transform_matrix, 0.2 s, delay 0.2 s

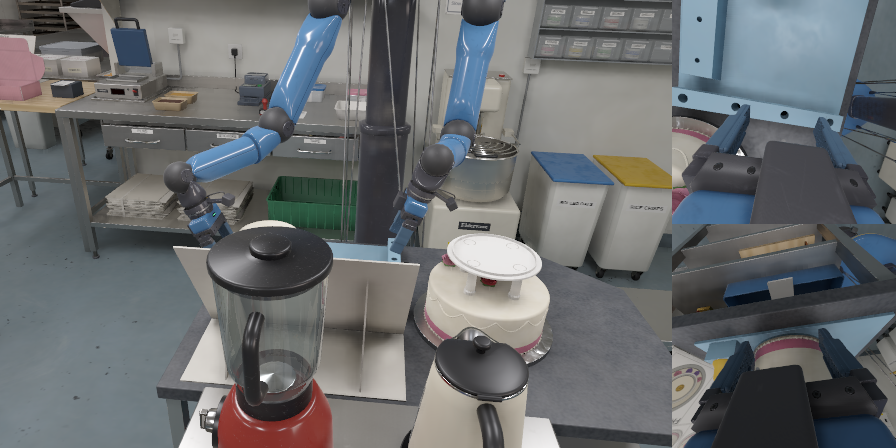R 461 -481 49, 8 45 -89, -99 15 -1, 94. L 485 -58 104, -6 -34 -94, -99 16 1, 92. Base. Camera 1598 -309 696, -89 8 -44, 7 100 3
right matrix: -0.126 -0.989 0.079 0.461 -0.881 0.148 0.450 -0.481 -0.456 -0.012 -0.890 0.049; gripper: 0.094
left matrix: -0.149 -0.987 -0.064 0.485 -0.928 0.162 -0.336 -0.058 0.342 0.010 -0.940 0.104; gripper: 0.092
base: 0.000 0.000 0.000

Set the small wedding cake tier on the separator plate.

right matrix: -0.147 -0.986 0.077 0.462 -0.878 0.166 0.448 -0.481 -0.455 -0.002 -0.891 0.040
left matrix: -0.149 -0.987 -0.065 0.485 -0.928 0.162 -0.336 -0.058 0.342 0.010 -0.940 0.104
